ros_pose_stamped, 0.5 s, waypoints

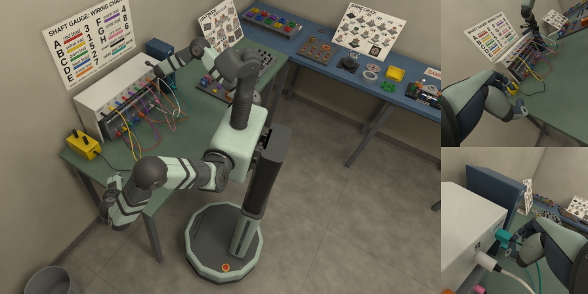R 583 -398 1075, 48 -19 -86, -21 -97 10, 0, tips 13 31 90, 16 43 92, 5 37 53, -8 35 48. L 391 300 1102, 5 -41 -91, -67 66 -34, 13, tips 14 -21 90, 14 -58 91, 5 -36 63, -8 -34 56. Base. Camera -81 738 2106, 15 -60 -79, -93 -35 8
right_pose: {position: {x: 0.5826, y: -0.3979, z: 1.0748}, orientation: {x: 0.960, y: -0.089, z: 0.254, w: 0.073}}
right_gripper: {position: 0.0000}
right_thumb: {thumb_x: 0.0133, thumb_y: 0.0310, thumb_z: 0.0899}
right_index: {index_x: 0.0159, index_y: 0.0431, index_z: 0.0916}
right_middle: {middle_x: 0.0055, middle_y: 0.0373, middle_z: 0.0535}
right_ring: {ring_x: -0.0081, ring_y: 0.0353, ring_z: 0.0478}
left_pose: {position: {x: 0.3906, y: 0.3005, z: 1.1018}, orientation: {x: 0.359, y: -0.909, z: 0.205, w: 0.053}}
left_gripper: {position: 0.0133}
left_thumb: {thumb_x: 0.0143, thumb_y: -0.0213, thumb_z: 0.0905}
left_index: {index_x: 0.0144, index_y: -0.0580, index_z: 0.0911}
left_middle: {middle_x: 0.0049, middle_y: -0.0365, middle_z: 0.0626}
left_ring: {ring_x: -0.0083, ring_y: -0.0338, ring_z: 0.0557}
base: {forward: 0.0000, left: 0.0000, turn_left: 0.000}

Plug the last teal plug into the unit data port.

right_pose: {position: {x: 0.5871, y: -0.3979, z: 1.0759}, orientation: {x: 0.960, y: -0.086, z: 0.258, w: 0.073}}
right_thumb: {thumb_x: 0.0152, thumb_y: 0.0353, thumb_z: 0.0879}
right_index: {index_x: 0.0170, index_y: 0.0369, index_z: 0.0885}
right_middle: {middle_x: 0.0054, middle_y: 0.0383, middle_z: 0.0530}
right_ring: {ring_x: -0.0091, ring_y: 0.0361, ring_z: 0.0470}
left_pose: {position: {x: 0.3933, y: 0.3008, z: 1.1005}, orientation: {x: 0.359, y: -0.909, z: 0.205, w: 0.054}}
left_thumb: {thumb_x: 0.0145, thumb_y: -0.0205, thumb_z: 0.0902}
left_index: {index_x: 0.0143, index_y: -0.0575, index_z: 0.0913}
left_middle: {middle_x: 0.0054, middle_y: -0.0365, middle_z: 0.0625}
left_ring: {ring_x: -0.0083, ring_y: -0.0340, ring_z: 0.0552}
base: {forward: 0.0000, left: 0.0000, turn_left: 0.001}
